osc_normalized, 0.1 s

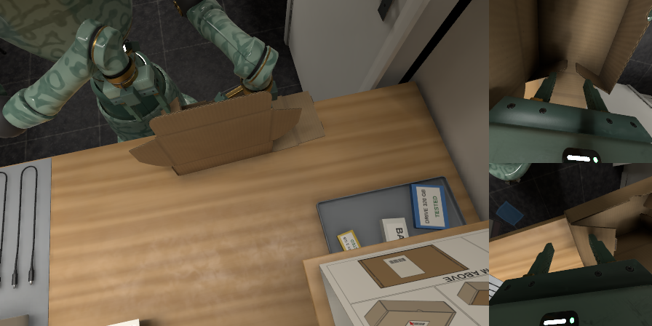R 418 2 923, 24 3 -97, 46 88 14, 67. L 577 217 883, 1 1 -100, -89 45 0, 52. Base. Camera 879 -12 1578, -30 16 -94, 61 79 -6

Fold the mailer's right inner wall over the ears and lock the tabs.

[0.047, 0.004, -0.023, -0.017, -0.008, 0.002, -0.30, 0.000, 0.000, 0.000, 0.000, 0.000, 0.000, 0.04, 0.000, 0.000, 0.000]
